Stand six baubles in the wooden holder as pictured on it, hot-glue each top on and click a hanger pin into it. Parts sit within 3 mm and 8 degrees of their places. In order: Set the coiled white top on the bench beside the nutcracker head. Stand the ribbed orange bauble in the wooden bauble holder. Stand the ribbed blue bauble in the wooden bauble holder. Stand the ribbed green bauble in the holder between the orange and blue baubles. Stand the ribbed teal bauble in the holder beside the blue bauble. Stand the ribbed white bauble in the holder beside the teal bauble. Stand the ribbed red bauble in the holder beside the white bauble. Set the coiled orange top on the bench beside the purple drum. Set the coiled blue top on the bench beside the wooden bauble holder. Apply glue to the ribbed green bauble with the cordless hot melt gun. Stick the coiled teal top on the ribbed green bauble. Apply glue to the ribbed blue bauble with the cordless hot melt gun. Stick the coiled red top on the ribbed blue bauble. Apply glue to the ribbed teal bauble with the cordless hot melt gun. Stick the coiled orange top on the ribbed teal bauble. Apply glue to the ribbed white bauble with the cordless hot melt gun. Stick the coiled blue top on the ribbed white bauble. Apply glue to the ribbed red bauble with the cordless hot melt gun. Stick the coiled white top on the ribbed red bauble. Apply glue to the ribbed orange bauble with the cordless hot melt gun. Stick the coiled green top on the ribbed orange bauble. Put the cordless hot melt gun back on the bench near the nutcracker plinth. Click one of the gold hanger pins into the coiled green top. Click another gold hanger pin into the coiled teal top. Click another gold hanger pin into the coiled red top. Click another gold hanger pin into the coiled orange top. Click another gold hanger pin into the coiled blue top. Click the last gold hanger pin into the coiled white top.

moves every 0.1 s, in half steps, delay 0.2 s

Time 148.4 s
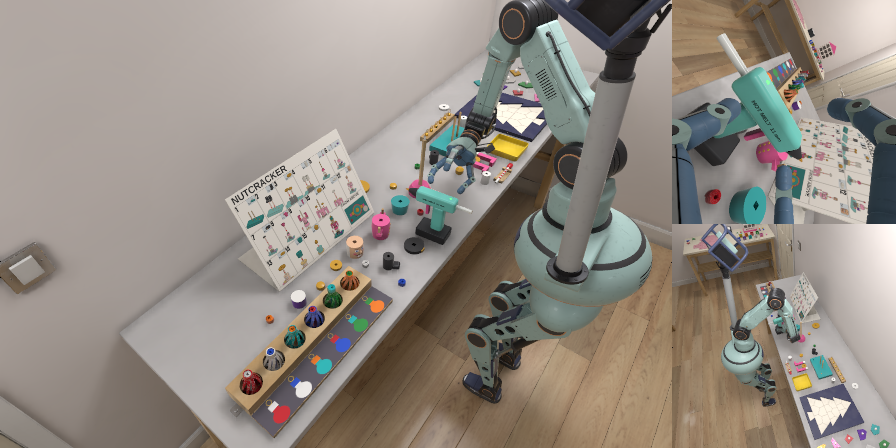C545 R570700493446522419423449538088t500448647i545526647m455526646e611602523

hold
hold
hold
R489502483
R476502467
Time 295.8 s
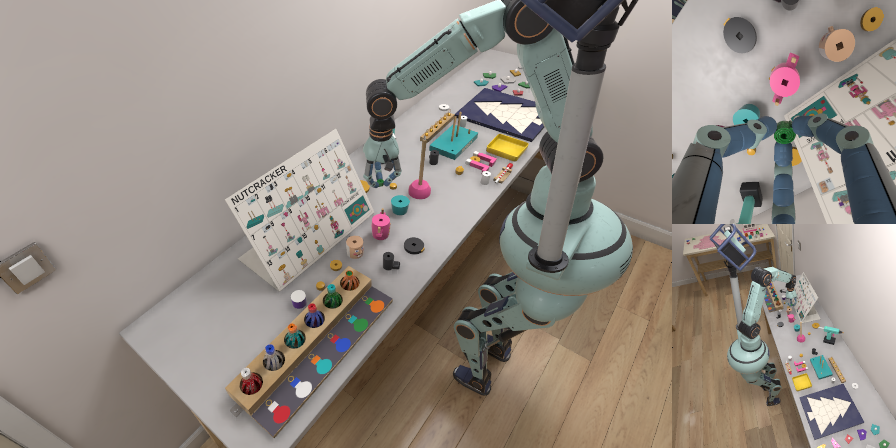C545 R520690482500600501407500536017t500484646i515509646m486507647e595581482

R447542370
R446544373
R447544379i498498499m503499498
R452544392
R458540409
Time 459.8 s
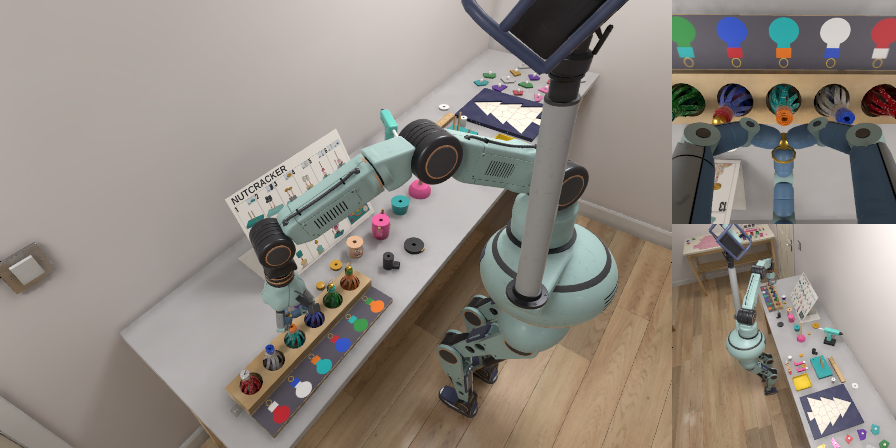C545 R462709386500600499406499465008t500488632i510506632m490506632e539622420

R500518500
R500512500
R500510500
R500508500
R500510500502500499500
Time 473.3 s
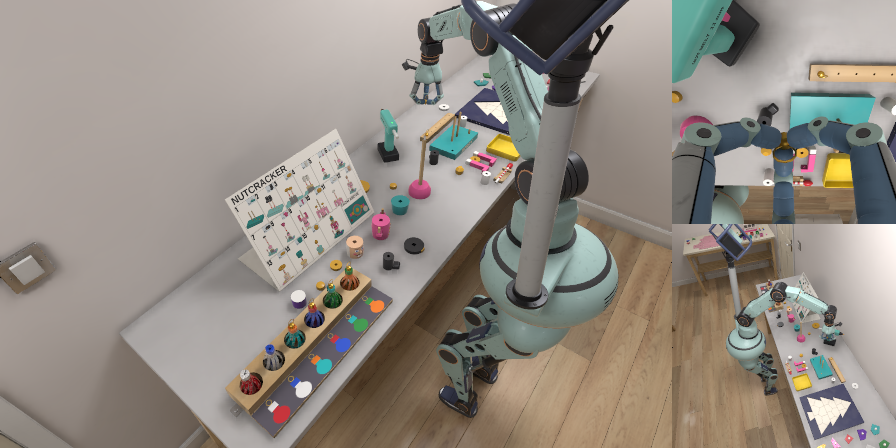C545 R567691589500600501593500536007t500488632i511506632m490505632e592601512

R438502383
R438504383
R436504384
R437504386
R437504386
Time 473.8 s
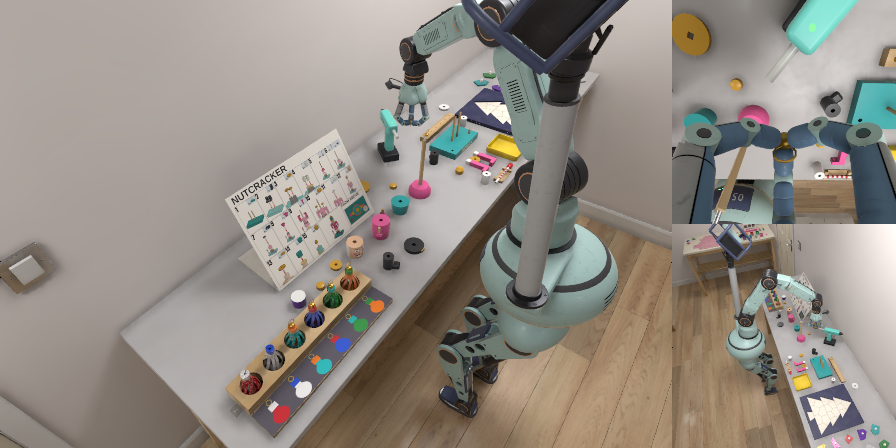C545 R550691557500600501593500536007t500488632i511506632m490505632e588587492

R436504382
R436502384
R436502382
R437504386t500507496i490494492m511495492
R436506384
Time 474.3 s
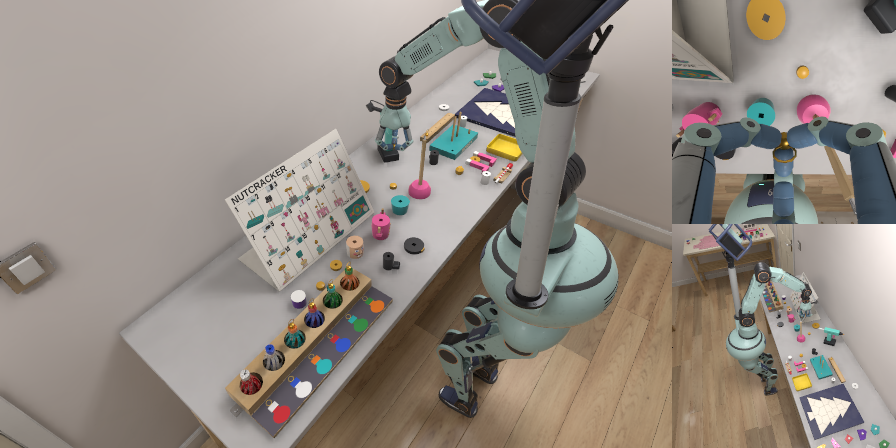C545 R533692525500600501593500536007t500488632i511506632m490505632e586581477

R437508386
R437518386
R439530390
R444550398
R451570413
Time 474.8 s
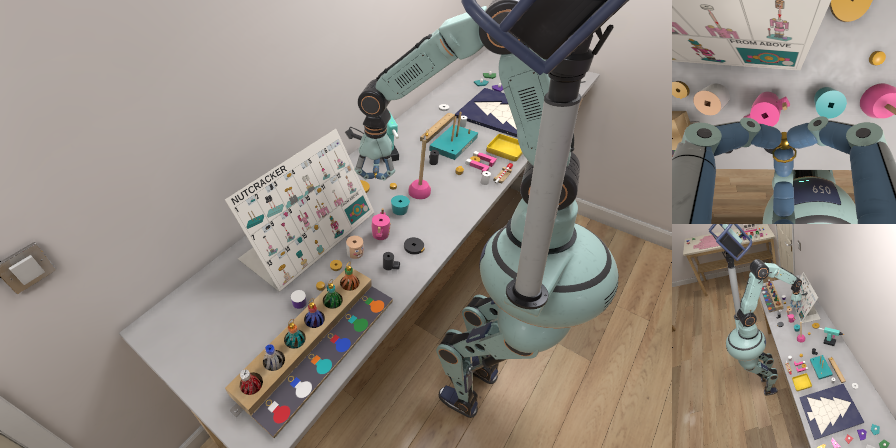C545 R517695493500600501593500536007t500488632i511506632m490505632e582580467

R467578445
R484572472
R495546489
hold
hold
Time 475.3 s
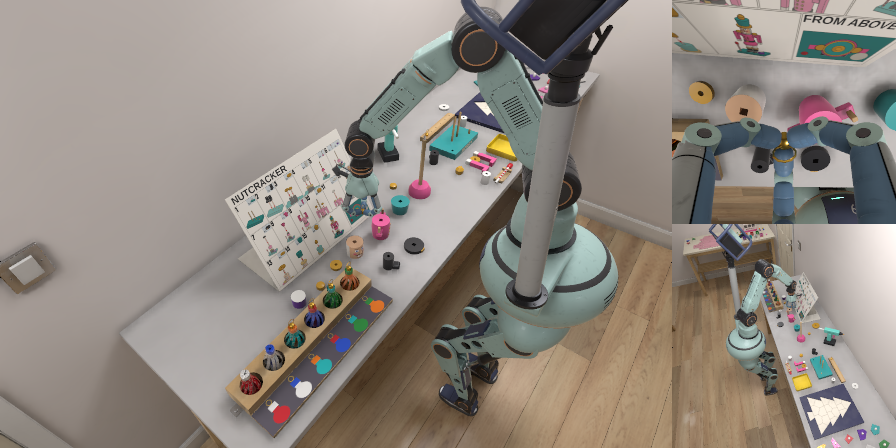C545 R508713476500600500593500536007t500488632i511506632m490505632e568587465

hold
B500502500
B500509501
B500517501
B500523502
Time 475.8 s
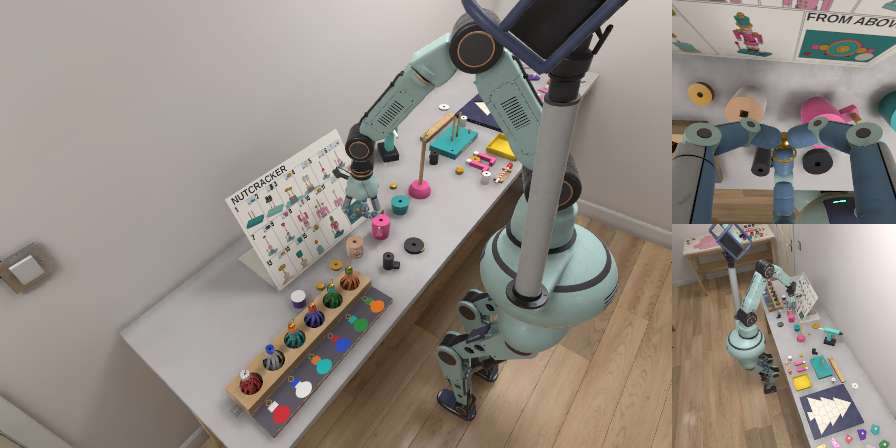C545 R508714476499600500593501536007t500488632i511506632m490505632e567588465

R496502497 B500525502
B500521502
B500513501
hold
hold
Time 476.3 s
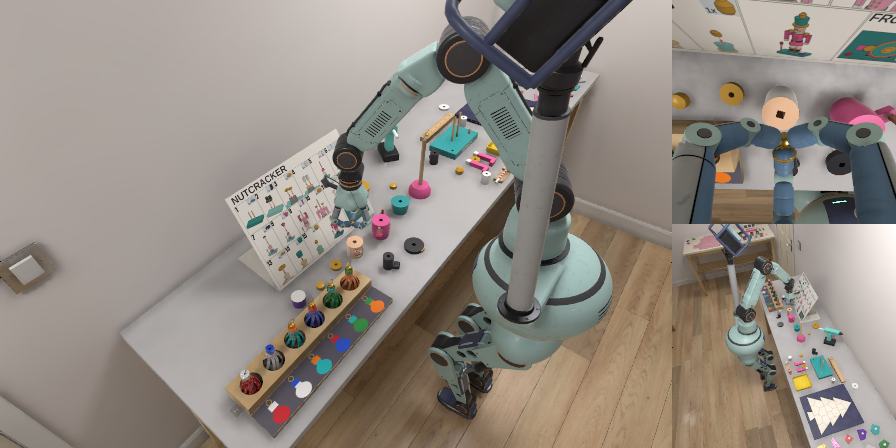C545 R500714466500600500593500537007t500488632i511506632m490505632e559588456

hold
hold
hold
hold
hold
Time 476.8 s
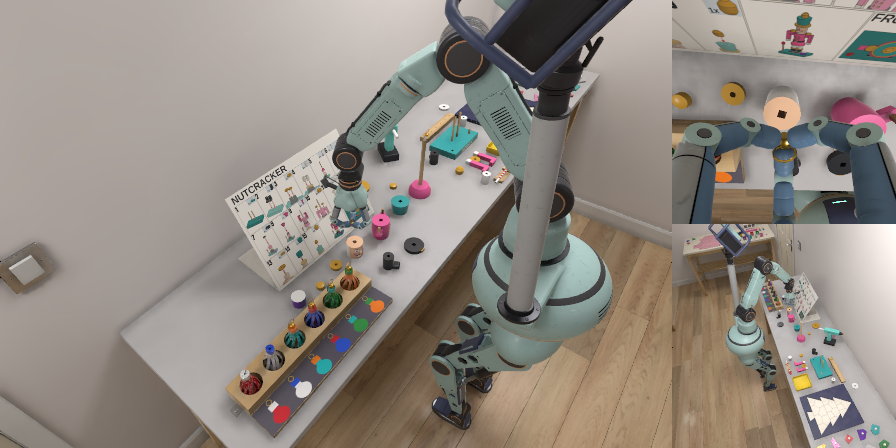C545 R500714466500600500593501537007t500488632i511506632m490505632e559588455

R496486493500486500500
R491474482500472500500
R484472468500462500500
R476476456500454500500
R471482447500448500500
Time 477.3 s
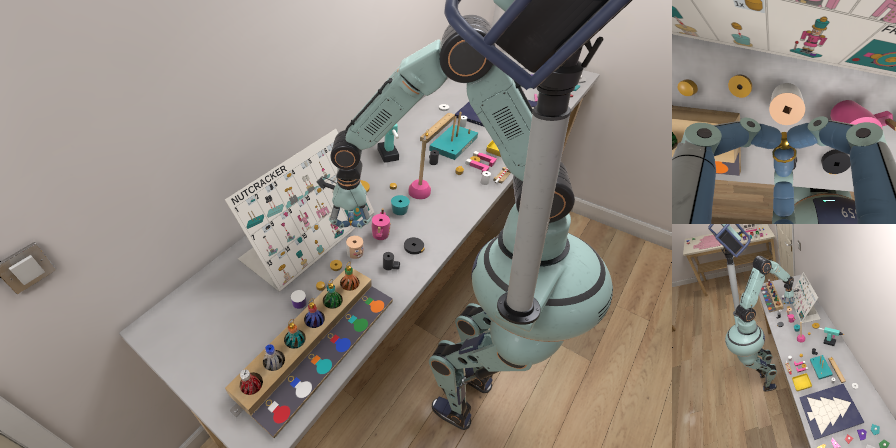C545 R498710464500600500587501549007t500488632i511506632m490505632e560587454

R471490443500448500500i489494491
R470494441500448500500
R469496444498448501500
R470496446498448501500
R469496444500448500500
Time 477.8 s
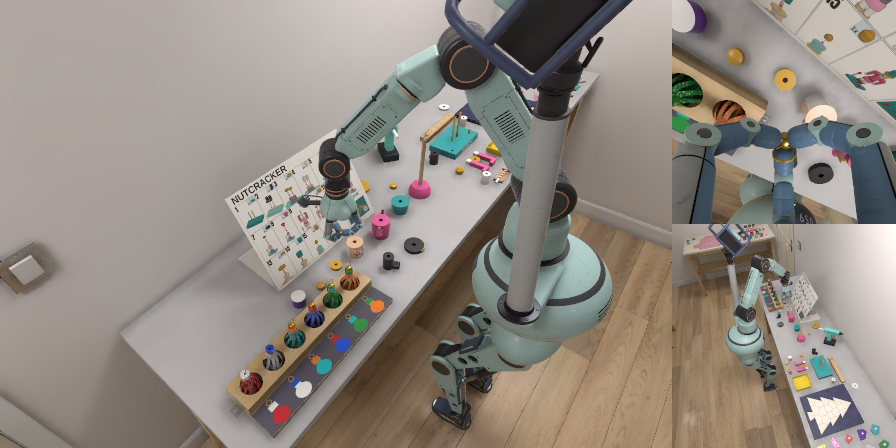C545 R491707449500600500554500584007t500488632i511506632m490505632e558587448

R471496443500448500500
R470496441498448501500t500506497i490494492m510496493
R469496444498448501500t500507496i489494491m511495492
R470496446500450500500t500505497i491495492m509496493
R471496443500448500500i492495493m508496494
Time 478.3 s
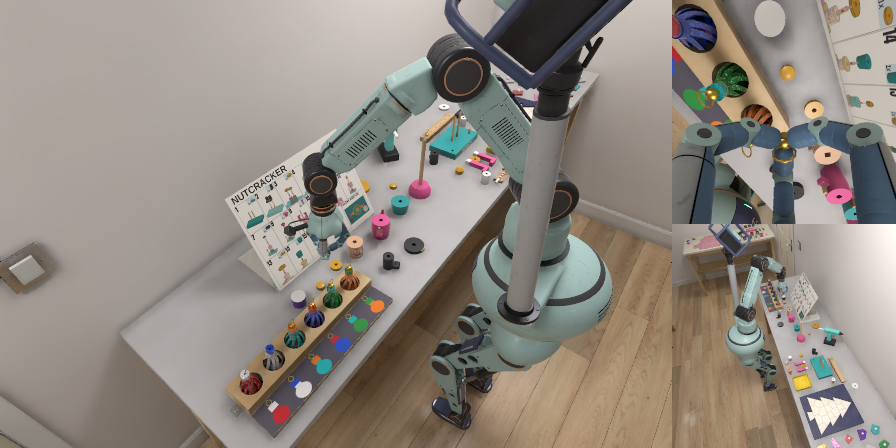C545 R483706434499600500512500599007t500488632i511506632m490505632e553590442

R471496443498448501500i491495493m509496494
R468496442498448501500
R471496443500448500500m509496493
R471496443500448500500
R469496444498448501500
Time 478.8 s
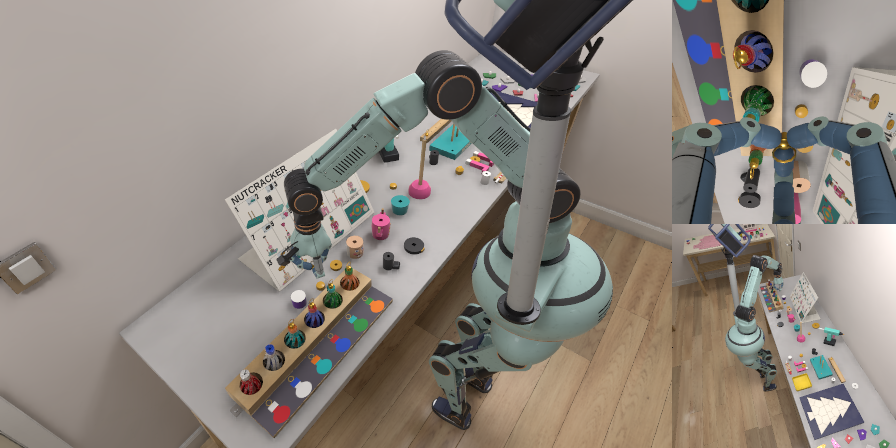C545 R475704419500600500464500593008t500488632i511506632m490506632e547595435

R468496442498448501500
R469496444500450500500
R471498443500450500500
R471498443498448501500
R469496444498448501500
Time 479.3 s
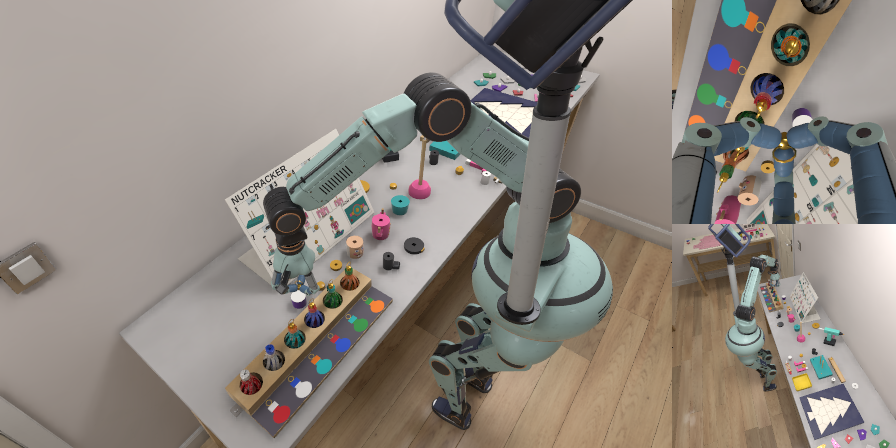C545 R467703403500600500424500565008t500488632i511506632m490506632e542601427

R469496444501448502500
R471496443501448502500
R471498443500448500500
R469500444498448501500
R469504444498448501500t500506497i490494492m510495493
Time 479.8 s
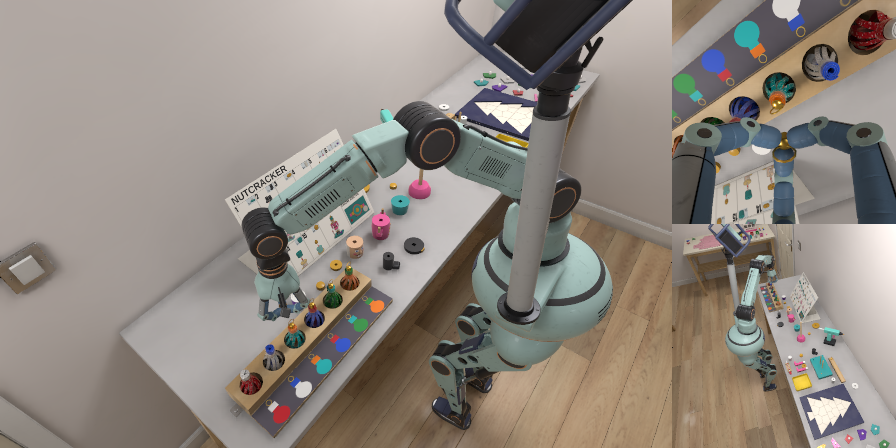C545 R459702386500600500401500517008t500488632i511506632m490506632e536610418

R472510449500452500500
R477518455500456500500t500506496
R485522470498466501500m510495492
R492520484498476501500
R497512495
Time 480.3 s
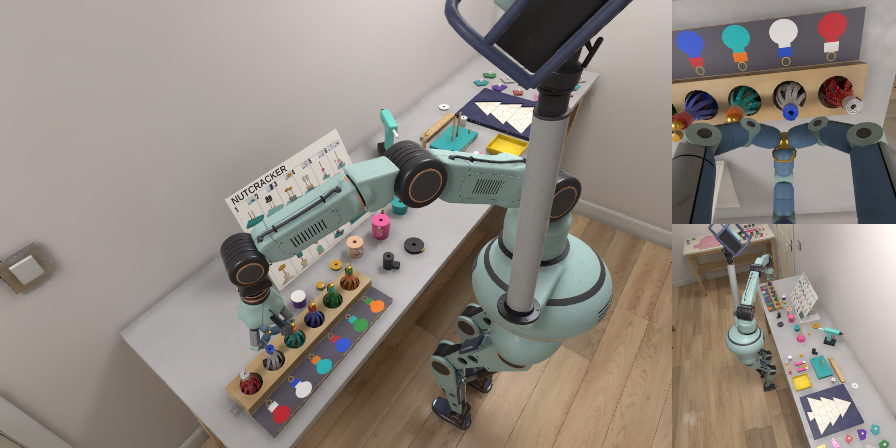C545 R452705373500600500404500472007t500488632i511506632m490506632e530625409

R500506500501496502500
hold
R500500500
R498502501
R496516502
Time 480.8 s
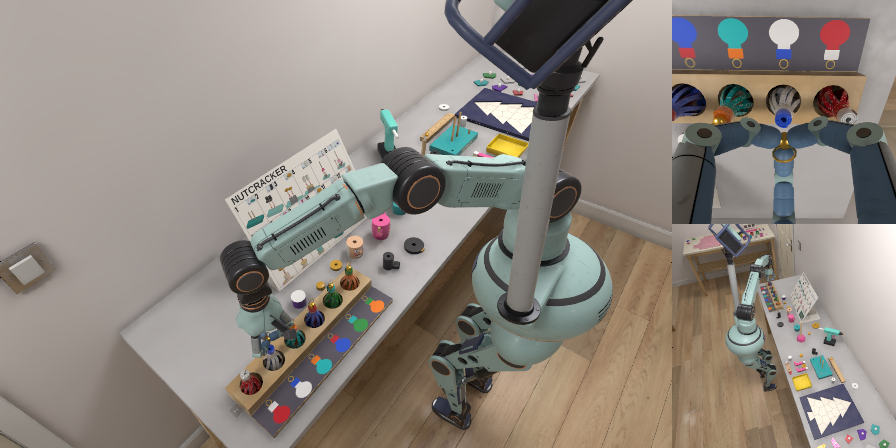C545 R451707371499600500407499464007t500488632i511506632m490506632e529628407

R496530505
R496534505
R498526501
R500516500
R500512500
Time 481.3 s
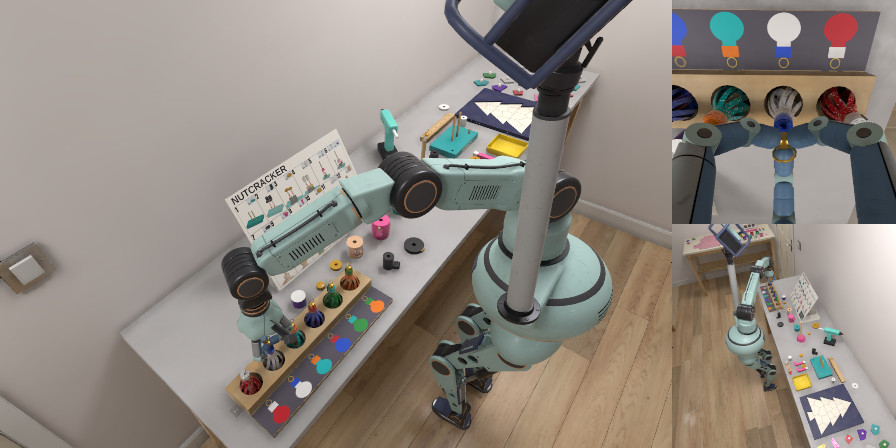C545 R450713372499600500407499465007t500488632i511506632m490506632e528631407

R500510500
R500510500
R501510502
R501512502t500507496i489494491
R500514500
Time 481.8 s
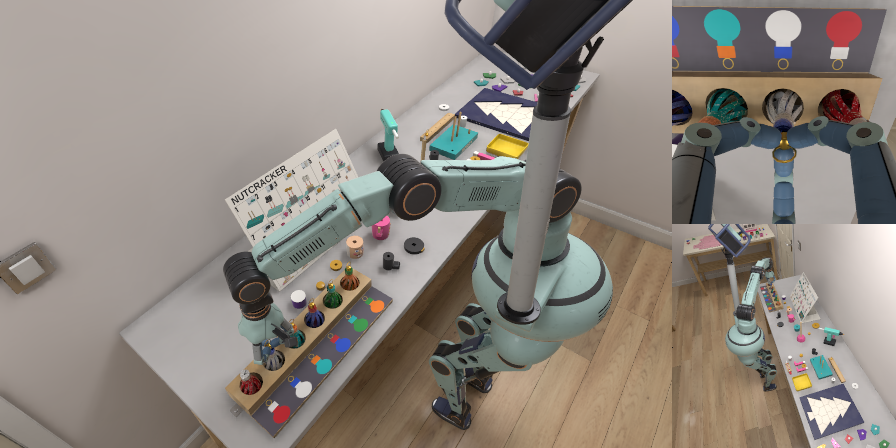C545 R450716372499600499406499465008t500488632i511506631m490506632e528632407

R500514500
R500512500
hold
hold
R500502500t500505497i491496494m508496495
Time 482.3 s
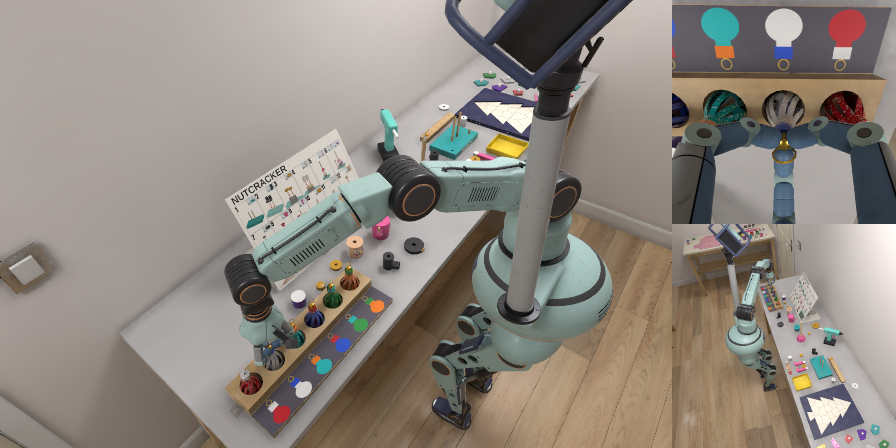C545 R450717372499600499407499465008t500488632i511506631m490506632e528632407

R500500500t500502499i497498498m503498498
Rt500499500i501500500m499500500
R500500500t500497500i503502500m497502500
R500496500t500495500i504503500m496503500
R500490500t500492501i507504500m493504500
R500490500i505503501m495503501
R500494500i503502501
Rt500499500
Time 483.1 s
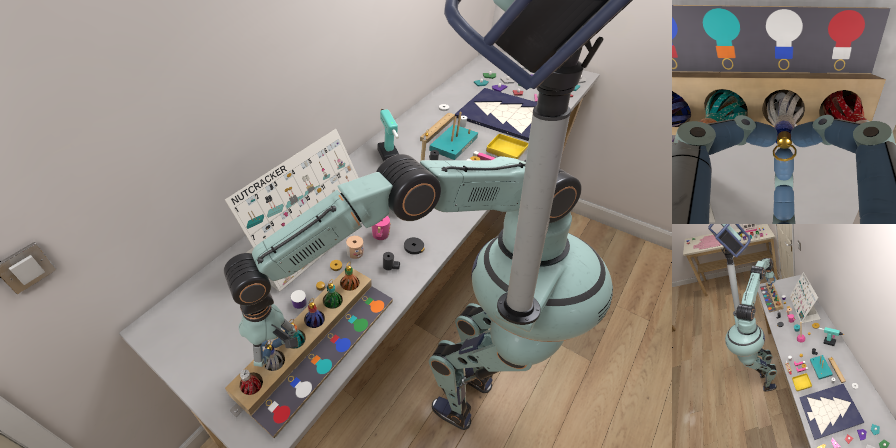C545 R450716372499600500406499465018t500483632i515508631m486508632e528632407

hold
hold
hold
R501466502500502500500
R505436509500506500500
R524434542500520500500
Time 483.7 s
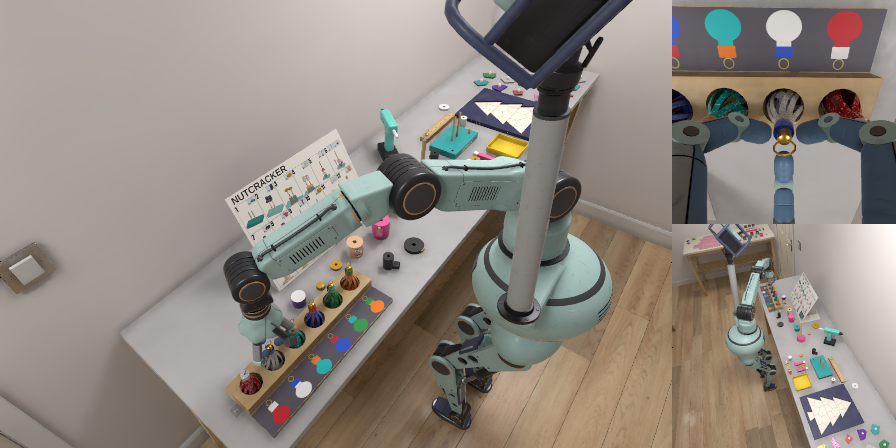C545 R450716372499600499406499465025t500479633i518510632m483510633e528632407

R544450581499532498500
R557468608499540498500
R563486614502540499500
R563494614502540499500
R563496614499540498500
